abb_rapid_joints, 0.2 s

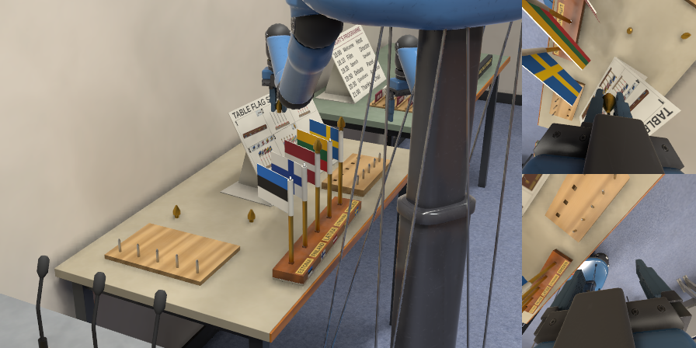R joints 20 21 95 0 -115 -20, 519 -373 1033, 0 0 -100, 0 -100 0, 94. L joints -19 42 68 1 -111 159, 625 22 1088, -2 -1 -100, 65 76 -2, 23. Torso joints 817. Base. Camera -1397 1089 1865, 82 -41 -40, -45 -89 -1
T_ROB_R: MoveAbsJ [19.7,20.6,94.7,0.0,-115.2,-19.7], vmax, fine, tool0;
T_ROB_R: g_MoveTo 94.0;
T_ROB_L: MoveAbsJ [-19.2,42.2,68.1,0.8,-111.2,159.1], vmax, fine, tool0;
T_ROB_L: g_MoveTo 23.4;
Set_torso [816.7];
Set_base [0.0,0.0,0.0];

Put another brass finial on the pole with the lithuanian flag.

T_ROB_R: MoveAbsJ [19.7,20.6,94.8,0.0,-115.2,-19.7], vmax, fine, tool0;
T_ROB_L: MoveAbsJ [-20.2,43.5,67.6,0.9,-112.1,167.1], vmax, fine, tool0;
T_ROB_L: g_MoveTo 0.1;
Set_base [0.0,-0.1,0.0];
